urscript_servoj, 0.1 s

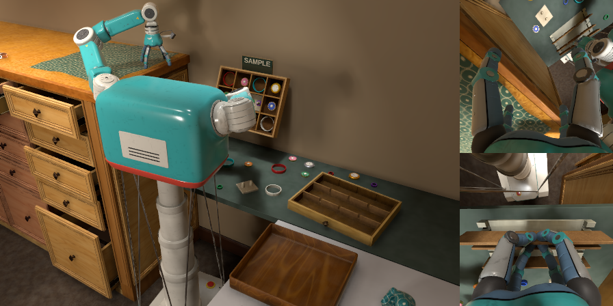R joints 83 -4 -98 94 75 -70 80, 219 96 53, 0 0 -100, 79 61 0, 5, tips 0 -9 121, 9 0 122, 0 10 122, -10 0 122. L joints 98 75 -60 106 -63 109 -31, 386 289 461, 0 0 -100, 0 -100 0, 126, tips 0 73 123, 73 0 123, 0 -73 123, -73 0 123. Torso joints 535. Base. Camera -1083 -797 1021, 78 38 -50, 43 -90 -2
servoj([1.4529, -0.0682, -1.7037, 1.6430, 1.3135, -1.2202, 1.4021]) # right
rq_move(244) # right
set_thumb([0.000, -0.009, 0.121]) # right
set_index([0.009, 0.000, 0.122]) # right
set_middle([0.000, 0.010, 0.122]) # right
set_ring([-0.010, 0.000, 0.122]) # right
servoj([1.7111, 1.3157, -1.0433, 1.8500, -1.1008, 1.9080, -0.5442]) # left
rq_move(0) # left
set_thumb([0.000, 0.073, 0.123]) # left
set_index([0.073, 0.000, 0.123]) # left
set_middle([0.000, -0.073, 0.123]) # left
set_ring([-0.073, 0.000, 0.123]) # left
set_torso([0.535])
set_base([0.000, 0.000, 0.0000])

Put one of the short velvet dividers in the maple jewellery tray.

servoj([1.5091, 0.0181, -1.6615, 1.7463, 1.3644, -1.2507, 1.4596]) # right
rq_move(255) # right
set_thumb([0.000, 0.011, 0.107]) # right
set_index([-0.022, 0.000, 0.097]) # right
set_middle([0.000, -0.021, 0.097]) # right
set_ring([0.020, 0.000, 0.097]) # right
servoj([1.7134, 1.3133, -1.0433, 1.8475, -1.1003, 1.9100, -0.5431]) # left
set_base([0.000, 0.000, -0.0002])
